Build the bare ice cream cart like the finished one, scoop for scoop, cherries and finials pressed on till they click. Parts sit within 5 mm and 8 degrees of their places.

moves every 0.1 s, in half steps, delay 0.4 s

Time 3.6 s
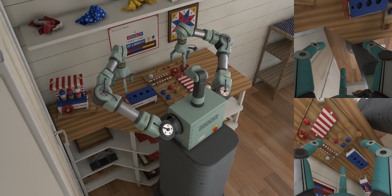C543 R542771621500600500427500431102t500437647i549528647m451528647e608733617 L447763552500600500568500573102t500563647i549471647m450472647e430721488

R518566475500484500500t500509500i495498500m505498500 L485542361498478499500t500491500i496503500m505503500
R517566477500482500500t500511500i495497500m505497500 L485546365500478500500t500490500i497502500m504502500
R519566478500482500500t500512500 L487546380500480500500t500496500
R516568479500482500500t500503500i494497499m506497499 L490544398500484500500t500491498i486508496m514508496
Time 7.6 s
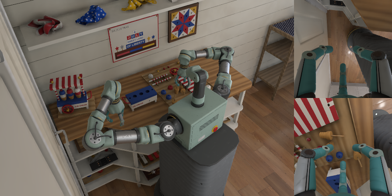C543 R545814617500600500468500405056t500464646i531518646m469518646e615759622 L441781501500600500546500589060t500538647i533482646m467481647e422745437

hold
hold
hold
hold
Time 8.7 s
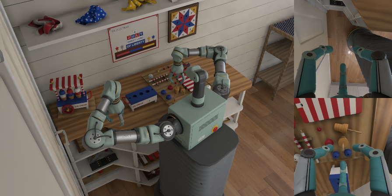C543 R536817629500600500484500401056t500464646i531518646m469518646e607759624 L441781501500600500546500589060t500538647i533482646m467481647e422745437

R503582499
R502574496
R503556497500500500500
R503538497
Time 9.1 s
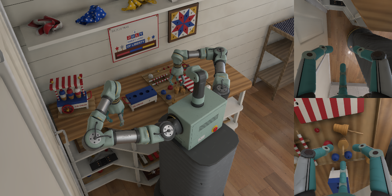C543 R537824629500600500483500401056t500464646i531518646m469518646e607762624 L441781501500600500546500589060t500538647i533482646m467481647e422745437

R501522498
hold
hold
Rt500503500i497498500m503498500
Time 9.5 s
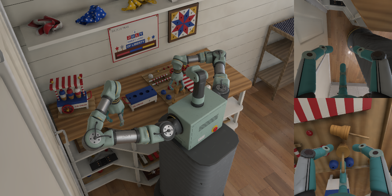C543 R537835629500600500484500401056t500464646i531518646m469518646e607767625 L441781501500600500546500589060t500538647i533482646m467481647e422745437

Rt500511500i490494500m510494500
Rt500511500
hold
Rt500503499i495497498m505497498
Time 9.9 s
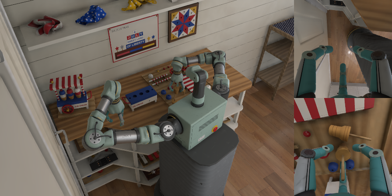C543 R537837629500600500483500401056t500464646i531518646m469518646e606769625 L441781501500600500546500589060t500538647i533482646m467481647e422745437

Rt500507497i490494495m510494495
Rt500512495i484491492m516491492
Ri485492493m515492493
Ri486492494
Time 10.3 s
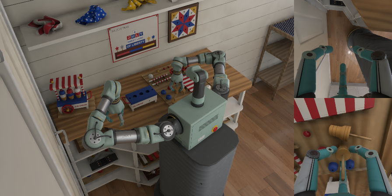C543 R536837629500600500483500401036t500474647i523513647m477513647e606769625 L441781501500600500546500589060t500538647i533482646m467481647e422745437

R503496499m514492494
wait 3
R503476499
R499454497500498500500
R485428493500488500500
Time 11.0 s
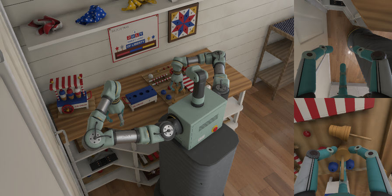C543 R537837629500600500484500401033t500475646i521512645m479512645e607769625 L441781501500600500546500589060t500538647i533482646m467481647e422745437

R469416486500476500500
R440412477500464500500
R414418467500456500500
R395428460500452500500
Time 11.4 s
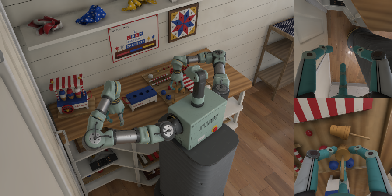C543 R537834629500600500484500401033t500475646i521512645m479512645e607768625 L441781501500600500546500589060t500538647i533482646m467481647e422745437

R384436455500450500500
R380444455500448500500
R376450454500448500500
R377456452500448500500
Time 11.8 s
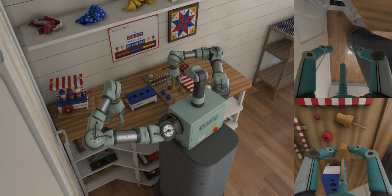C543 R527821626500600500502500400033t500475646i521512645m479512645e600761625 L441781501500600500546500589060t500538647i533482646m467481647e422745437

R375460451500448500500
R373466450499448502500
R372470452499450502500
R372474452501450503500
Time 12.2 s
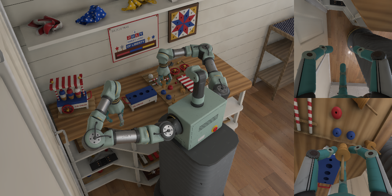C543 R509813619500600500529500404033t500475646i521512645m479512645e582754624 L441781501500600500546500589060t500538647i533482646m467481647e422745437

R372478452501450503500
R372486452501448503500
R377494452500450500500
R389504455500454500500
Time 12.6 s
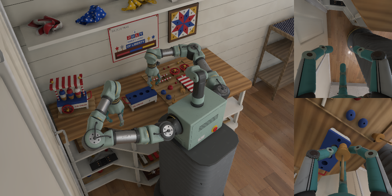C543 R489808612501600499554499416033t500475646i521512645m479512645e562749619 L441781501500600500546500589060t500538647i533482646m467481647e422745437

R407514464502462501500
R435522474501470503500
R461526484501478503500
R484518492
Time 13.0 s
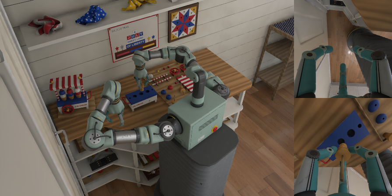C543 R469806605501600500574499433033t500475646i521512645m479512645e542747609 L441781501500600500546500589060t500538647i533482646m467481647e422745437

hold
R501502498
hold
hold
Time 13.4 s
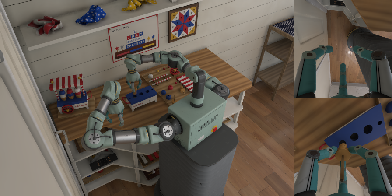C543 R458810601500600500584500445033t500475646i521512645m479512645e530750600 L441781501500600500545500589060t500538647i533482646m467481647e422744437

Rt500512495i487491494m513491494
hold
hold
R506498501
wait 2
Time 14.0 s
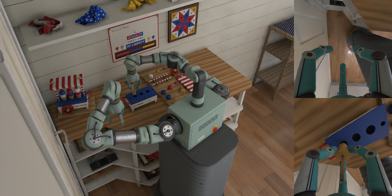C543 R457811601500600500585500447033t500475646i521512645m479512645e529751599 L441781501500600500546500589060t500538647i533482646m467481647e422745437

hold
R505496498
hold
hold
hold
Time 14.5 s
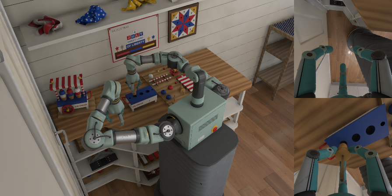C543 R458811601500600500585500447033t500475646i521512645m478512645e529751599 L441781501500600500546500589060t500538647i533482646m467481647e422745437

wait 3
R505506498504500502500
R505512494508500502500
R506518492510500502500
R506522492
R506528496505500503500
R505534498
R504536500
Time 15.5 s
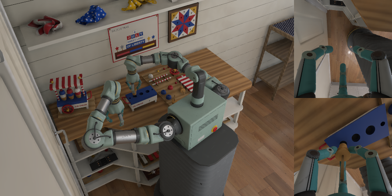C543 R458812601500600501585501447033t500475646i521512645m478512645e529751600 L441781501500600500546500589060t500538647i533482646m467481647e422745437

R503536499
R504528500
R503520499t500509496i490493496m510493496
Rt500503499i497498499m503498499
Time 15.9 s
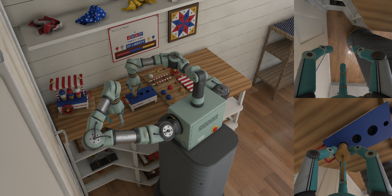C543 R458816600499600505585504447033t500475646i521512645m478512645e530753601 L441781501500600500546500589060t500538647i533482646m467481647e422745437

Rt500499500i501500500m499500500
Rt500498500i502501500m498501500
Rt500497500i502502500m497502500
Rt500497500i502502500
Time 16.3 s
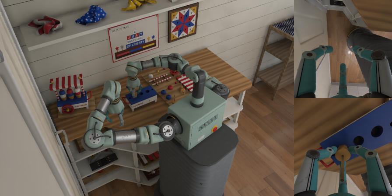C543 R458821600499600505585504447033t500475646i521512645m478512645e530756602 L441781501500600500546500589060t500538647i533482646m467481647e422745437

Ri502501500
Ri502501500m498501500
Rt500499500i502501500m498501500
Rt500498501i502501501m498502501
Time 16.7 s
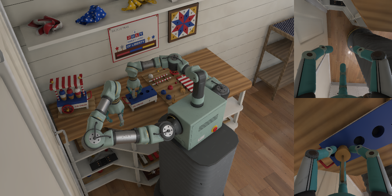C543 R458822600498600505585504447038t500472646i524513646m476513646e530757602 L441781501500600500546500589060t500538647i533482646m467481647e422745437

Ri502501501
hold
R504498500
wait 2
R504476500
R503454499
R503424499
R503408497
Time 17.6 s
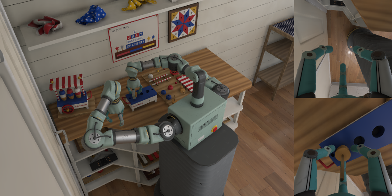C543 R458822600498600505585504447047t500468647i527515647m473516647e530757602 L441781501500600500546500589060t500538647i533482646m467481647e422745437

R503402497
R508408497t500496500i503502500m497502500
R530430496i504502500m496502500
R562452495498502499500i503502500
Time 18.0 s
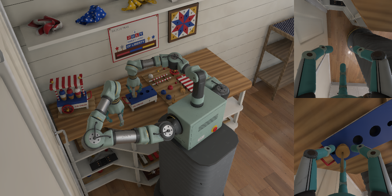C543 R458817600499600505585504447047t500468647i527515647m473516647e530753601 L441781501500600500546500589060t500538647i533482646m467481647e422745437

R598474492498504499500
R628490491498506499500
R645504487496508500500
R652512486496508500500
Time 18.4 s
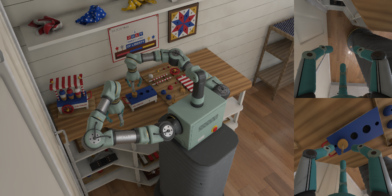C543 R459803600498600505585504447052t500465647i530517647m471517647e531745599 L441781501500600500546500589060t500538647i533482646m467481647e422744437

R652518486496508500500e622520565
R652522486496508498500e621528558
R652528486496508498500e621530549
R652530486496508498500
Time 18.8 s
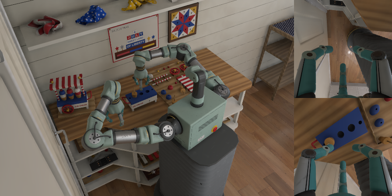C543 R475801599499600505583504445055t500464647i531518647m469518647e546741609 L441781501500600500546500589060t500538647i533482646m467481647e422744438

R649536487496508498500
R643538487496506498500
R627542488496506498500
R606544490497506497500
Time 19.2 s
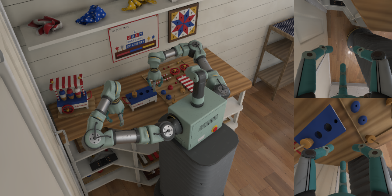C543 R498804597499600503581503441055t500464647i531518647m469518647e565744619 L441781501500600500546500589060t500538647i533482646m467481647e422745437

R579542492
R551536495
R528524496498502499500
hold
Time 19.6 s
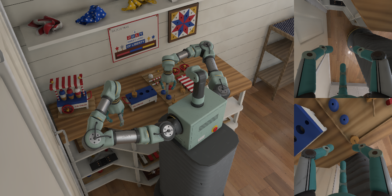C543 R519810595499600501579502438055t500464647i531518647m469518647e584749623 L441781501500600500546500589060t500538647i533482646m467481647e422745437

R505504498
hold
hold
hold
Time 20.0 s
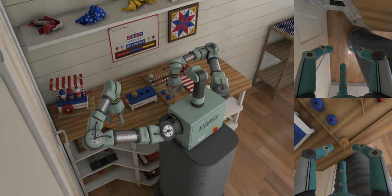C543 R529816594500600501577500437055t500464647i531518647m469518647e592753625 L441781501500600500546500589060t500538647i533482646m467481647e422745437

hold
hold
hold
R500498500
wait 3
R503520499
R503544499
R504568500
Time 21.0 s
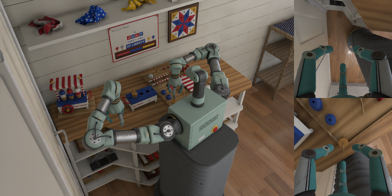C543 R529817594500600500577500436055t500464647i531518647m469518647e592754625 L441781501500600500546500589060t500538647i533482646m467481647e422745437

R503582499
R503582499
R503576499
R503558499
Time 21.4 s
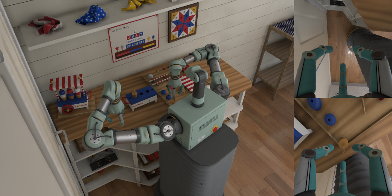C543 R529821594500600500577500436055t500464647i531518647m469518647e592756625 L441781501500600500546500589060t500538647i533482646m467481647e422745437

R503540499
hold
hold
R503502499
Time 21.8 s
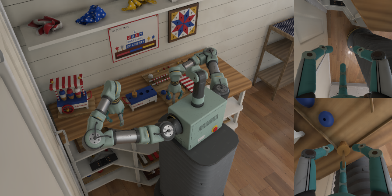C543 R529833594500600500577500436055t500464647i531518647m469518647e591763626 L441781501500600500546500589060t500538647i533482646m467481647e422745437

Rt500505500i496498500m504498500
Rt500513500i489494500m511494500
Rt500513500i489494500
Rt500503499i497498499m503498499
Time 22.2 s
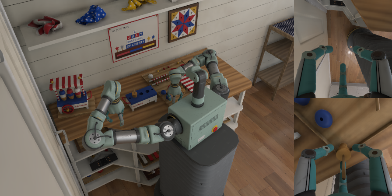C543 R529837594500600500577500436055t500464647i531518647m469518647e591767626 L441781501500600500546500589060t500538647i533482646m467481647e422745437

Rt500506498i492495497m508495497
Rt500510496i486492494m514492494
Rt500514494i483490492m517490492
Rt500513495m516491493
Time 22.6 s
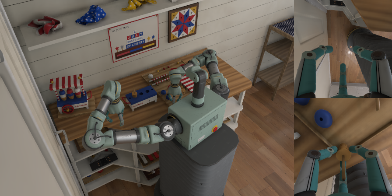C543 R529837594500600500577500436036t500475647i523513647m477514647e591767626 L441781501500600500546500589060t500538647i533482646m467481647e422745437

Rt500512495
hold
hold
R503478499
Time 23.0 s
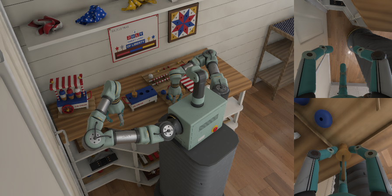C543 R529837594500600500577500436033t500476646i522512646m478512646e591767626 L441781501500600500546500589060t500538647i533482646m467481647e422745437

R500456500
R488428501500498500500
R472410504500496500500
R442404511500494500500
R417406517500494500500
R396414520500492500500
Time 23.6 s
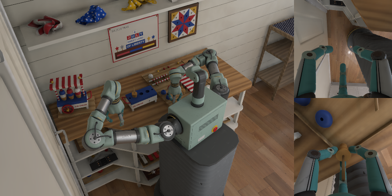C543 R529835594500600500577500436033t500476646i522512646m478512646e591766626 L441781501500600500546500589060t500538647i533482646m467481647e422745437

R384424523500492500500
R376434524500492500500
R371444526500492500500
R368452527502492501500
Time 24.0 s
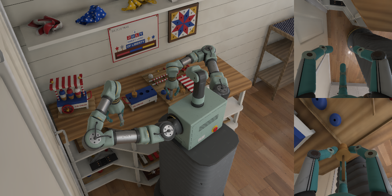C543 R523822596500600500579500438033t500476646i522512646m478512646e586757625 L441781501500600500546500589060t500538647i533482646m467481647e422745437

R367460527501492503500
R368470527501494503500
R370480528501494503500
R384496526502494501500
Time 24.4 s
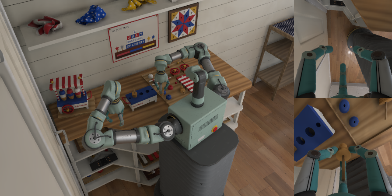C543 R504811599501600500581499441033t500476646i522512646m478512646e571750622 L441781501500600500546500589060t500538647i533482646m467481647e422745437

R404510522502494501500
R434522514
R461526508
R482520505501498503500
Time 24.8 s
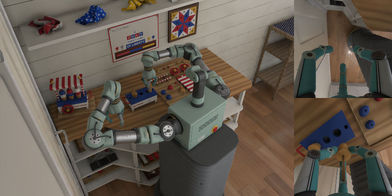C543 R483807604501600500583499445033t500476646i522512646m478512646e553746615 L441781501500600500546500589060t500538647i533482646m467481647e422745437

R495512502
hold
hold
hold
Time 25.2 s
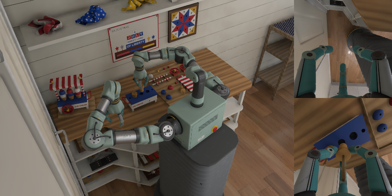C543 R470809607501600500585499447033t500476646i522512646m478512646e541748608 L441781501500600500546500589060t500538647i533482646m467481647e422745437

hold
Ri483492492
hold
hold
hold
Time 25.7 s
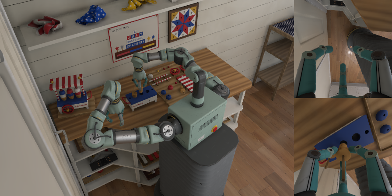C543 R469811607500600500585500447033t500476646i522512646m478512646e540750608 L441781501500600500546500589060t500538647i533482646m467481647e422745437

hold
R504496500
hold
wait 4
R506504496502500501500
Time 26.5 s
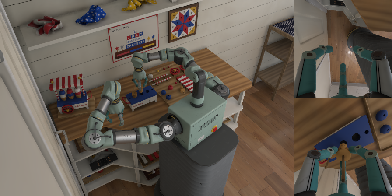C543 R469811607500600500585500447033t500476646i522513646m478512646e540750608 L441781501500600500546500589060t500538647i533482646m467481647e422745437

R507510494506500501500
R507518494508500502500
R504522495508500502500
R503528497
R503534497
R503536499
R503536499
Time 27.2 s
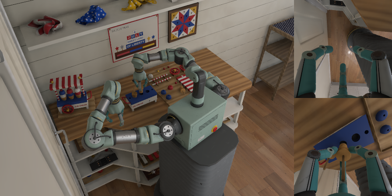C543 R470812607500600503585502447033t500476646i522513646m478512646e541750609 L441781501500600500546500589060t500538647i533482646m467481647e422745437

R505528498i484491493m516492493
R505520498t500509497i488493495m512494495
R504510500t500503499i496498499m504498499
R503504499t500499500i500501500m499500500
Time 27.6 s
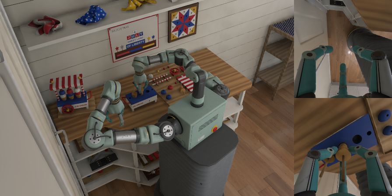C543 R470817606499600505585503447033t500476646i522513646m478512646e541753609 L441781501500600500546500589060t500538647i533482646m467481647e422745437

Rt500498500i501501500m498501500
Rt500497500i502502500m497502500
Rt500496500i503502500m496502500
Rt500495500i504502500
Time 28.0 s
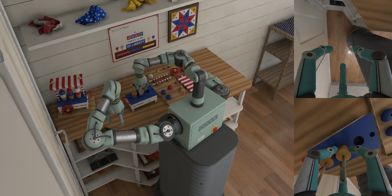C543 R470821606499600505585503447034t500476646i522512646m478513646e541755610 L441781501500600500546500589060t500538647i533482646m467481647e422745437

Rm498502500
Ri502501500m499501500
hold
hold
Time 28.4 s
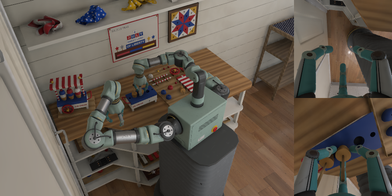C543 R470822606499600505585503447041t500472646i525514647m475514646e540756610 L441781501500600500546500589060t500538647i533482646m467481647e422745437

hold
R503476499
R503452499
R503418499
R503394497
R509372495
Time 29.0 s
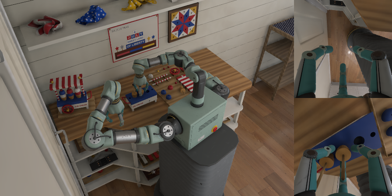C543 R470822606499600505585503447047t500468646i528516647m473516646e540756610 L441781501500600500546500589060t500538647i533482646m467481647e422745437

R514358493
R533358482
R552366469t500501500i499499500m501500500
R569390459i499500500m500500501
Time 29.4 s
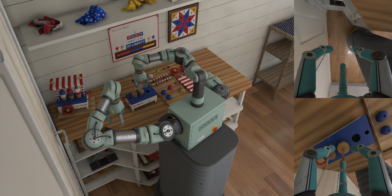C543 R470810606499600505585503447047t500468646i528516647m473516646e541750609 L441781501500600500546500589060t500538647i533482646m467481647e422745437

R576414456
R568442463
R553460472t500499500m500500499
R533476482m500500499
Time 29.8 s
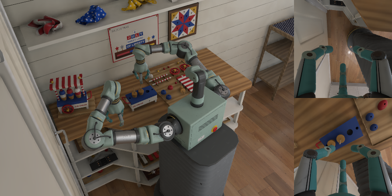C543 R474789604499600505585503447046t500469646i527515647m473516646e544736606 L441781501500600500546500589060t500538647i533482646m467481647e422745437

hold
hold
hold
hold
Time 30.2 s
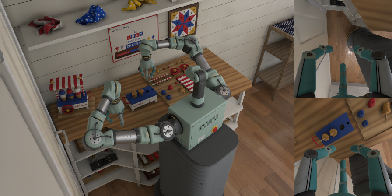C543 R483780598499600505585504447046t500469646i527516647m473516647e553728607 L441781501500600500546500589060t500538647i533482646m467481647e422745437

hold
R504490500e494498499 L504490500e498492504
R503478499e493486501 L503478499e498480504
R503460499e494468499 L503460499e498462504
R503444499e495452497 L503442499e498448504
R503432499e495440496 L503432499e500438504
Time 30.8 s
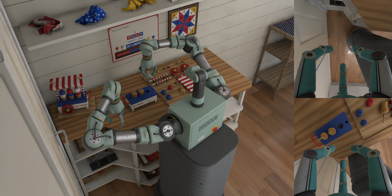C543 R485779597499600505585503447047t500468646i527516647m473516646e554727607 L441781501500600500546500589060t500538647i533482646m467481647e422745437

R504430500e495438496 L504428500e500436504
R504432500e495440496 L504432500e499438506
R504440500e495446497 L504440500e498442504
R503442499e494446499 L502442501e498444504
